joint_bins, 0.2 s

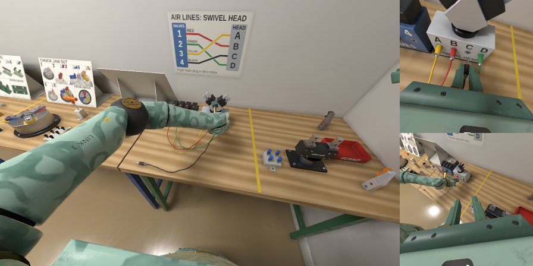R joints 154 84 -114 114 -88 82 -29, 431 -330 1336, 59 49 -64, 64 -77 0, 26. L joints 88 1 -116 62 -153 59 74, 661 -3 965, 73 -4 -68, -5 -100 0, 13. Torso joints 395. Base. Camera 127 11 1434, 70 10 -71, 14 -99 0

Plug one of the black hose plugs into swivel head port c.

128 128 128 128 128 128 128 61 120 122 131 106 134 117 120 0 128 128 128 128
